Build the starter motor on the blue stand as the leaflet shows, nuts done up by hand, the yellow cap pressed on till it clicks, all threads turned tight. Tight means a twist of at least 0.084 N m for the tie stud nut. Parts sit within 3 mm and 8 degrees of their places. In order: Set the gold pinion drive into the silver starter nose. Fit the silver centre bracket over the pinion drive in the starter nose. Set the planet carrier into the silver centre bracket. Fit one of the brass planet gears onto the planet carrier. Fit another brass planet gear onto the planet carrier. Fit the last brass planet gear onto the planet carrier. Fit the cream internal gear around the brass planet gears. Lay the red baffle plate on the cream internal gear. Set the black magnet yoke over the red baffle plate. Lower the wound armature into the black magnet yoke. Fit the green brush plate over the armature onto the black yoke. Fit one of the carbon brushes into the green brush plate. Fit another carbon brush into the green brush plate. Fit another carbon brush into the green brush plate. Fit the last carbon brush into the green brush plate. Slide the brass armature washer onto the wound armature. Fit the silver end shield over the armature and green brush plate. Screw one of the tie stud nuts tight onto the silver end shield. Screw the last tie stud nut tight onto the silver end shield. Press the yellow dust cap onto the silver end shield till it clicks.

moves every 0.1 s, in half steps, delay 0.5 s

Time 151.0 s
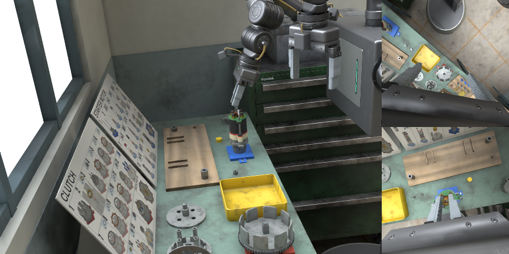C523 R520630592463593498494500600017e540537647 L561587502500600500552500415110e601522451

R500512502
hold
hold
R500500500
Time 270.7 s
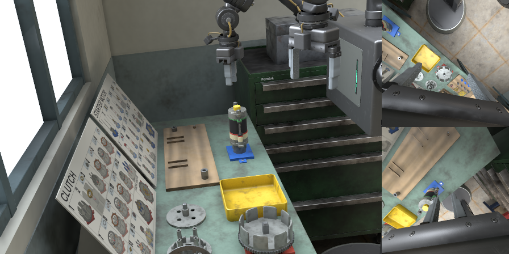C523 R521619617500600500545500589028e551532670 L561587502500600500552500415110e601522451

done
